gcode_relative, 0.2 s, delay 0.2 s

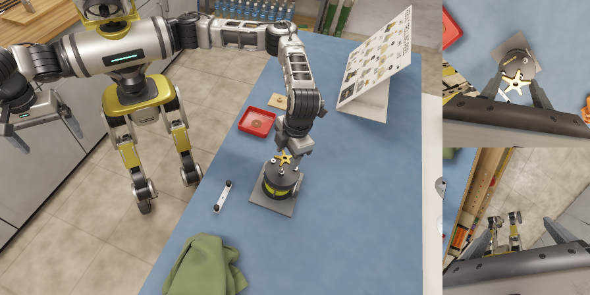R 344 -211 309, 0 0 -100, 0 -100 0, 110. L 517 343 172, -1 0 -100, 100 -2 -1, 58. Base. Camera 862 25 793, -57 21 -79, 36 93 -2

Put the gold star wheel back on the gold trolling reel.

T2 G91 G1 X0.8 Y-0.9 Z-0.2 A-0.1 B0.0 C0.6 S53.8
